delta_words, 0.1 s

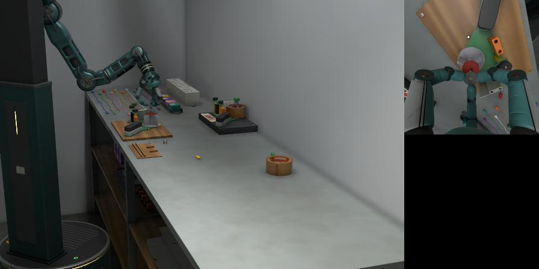R -236 619 2679, 0 100 -1, -73 1 68, 23, tips 0 -22 137, 17 10 137, -16 9 137. Base. Camera 1526, 0 27 96, 100 0 0

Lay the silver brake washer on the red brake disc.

R down 1 tipaway 1 close 15t500503499i495497497m505497497 B500500500
